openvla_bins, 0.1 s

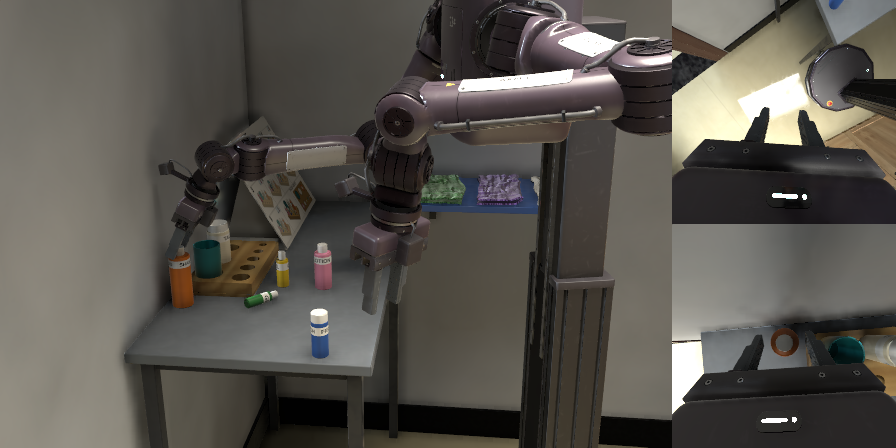R -332 47 1612, -43 83 36, 16 -32 93, 60. L 66 107 1098, -10 90 43, 71 -24 66, 41. Base. Camera 688, -2 -95 -32

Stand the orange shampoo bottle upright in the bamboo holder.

129 137 131 128 128 128 139 128 128 128 128 128 128 95 128 128 128
